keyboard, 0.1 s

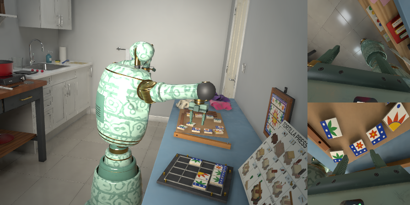R 301 499 1436, 0 100 0, 87 0 -50, 66. L -45 403 1936, 0 100 0, 44 0 -90, 110. Base. Camera 569, 2 26 96, 100 -7 0

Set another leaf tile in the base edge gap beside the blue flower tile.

R> a3 f2 w20
